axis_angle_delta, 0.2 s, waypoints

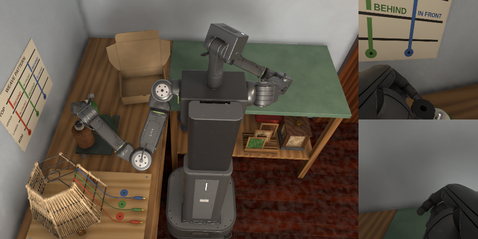R 547 21 201, 25 79 -56, 97 -24 10, 38, tips 13 5 105, 13 73 106, 5 37 62, -8 34 55, -18 33 50. L 114 610 215, 76 -5 -65, -7 -100 0, 16, tips 12 -20 104, 12 -58 105, 6 -38 52, -9 -36 47, -18 -35 43. Base. Camera -841 101 1358, 61 3 -79, 4 -100 0

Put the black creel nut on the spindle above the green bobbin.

right position: 0.0 0.0 0.0; gripper: 3.7; thumb: 0.0 0.0 0.0; index: 0.0 0.0 0.0; middle: 0.0 0.0 0.0; little: 0.0 0.0 0.0
left position: 2.0 0.2 -0.2; gripper: 0.1; thumb: 0.2 -1.8 -0.5; index: 0.3 1.8 -0.5; middle: 0.0 0.0 0.0; ring: 0.0 0.0 0.0; little: 0.1 0.1 0.1
base: 0.0 0.0 0.0
